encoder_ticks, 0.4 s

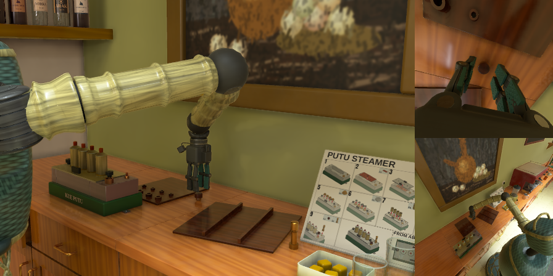R joints 103 24 58 88 -75 -65 -33, 810 -47 59, -1 0 -100, 100 2 -1, 43. Torso joints 727. Base. Camera -324 -1175 536, 71 68 -19, 69 -72 1
3222,2317,2713,3053,1190,1310,1669,43,727,0,0,2048

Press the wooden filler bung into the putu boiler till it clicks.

3210,2311,2702,3048,1183,1326,1671,43,727,0,0,2048
